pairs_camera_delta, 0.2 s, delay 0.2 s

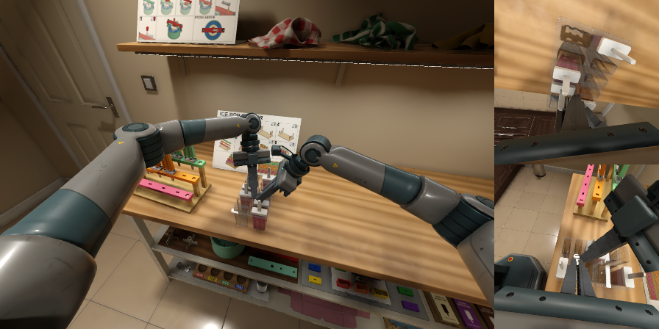R 48 114 664, -52 59 62, 26 -58 77, 5. L 27 113 700, 9 98 17, 99 -11 11, 0. Base. Head 14 37. Camera 1490, 0 -80 -60

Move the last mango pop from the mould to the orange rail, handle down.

R: position x=+0 y=-25 z=-18 rotation rx=+0.8 ry=-1.4 rz=+1.6 grip=-5 | L: position x=-4 y=+22 z=+15 rotation rx=+2.3 ry=-1.2 rz=+1.0 | base forward=+0 left=+0 turn_left=+0.0 | head pan=+0.0 tilt=+0.1
